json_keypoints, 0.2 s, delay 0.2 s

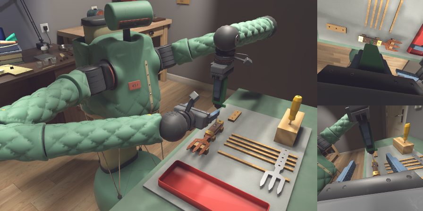R 599 -81 195, -16 97 -17, 99 16 0, 90. L 580 42 213, 1 0 -100, 16 -99 1, 42. Camera 1024 -714 625, -63 60 -49, 69 72 0
{"right": {"points": [617.7, -197.7, 214.9, 544.3, -89.9, 194.4, 652.9, -72.0, 194.8]}, "left": {"points": [579.1, 42.5, 333.5, 585.3, 11.4, 213.7, 575.2, 72.4, 213.3]}}

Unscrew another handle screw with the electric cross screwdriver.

{"right": {"points": [617.9, -197.7, 215.0, 544.5, -89.9, 194.3, 653.0, -72.1, 194.6]}, "left": {"points": [579.8, 41.8, 320.3, 584.1, 16.5, 200.2, 575.7, 67.8, 200.3]}}
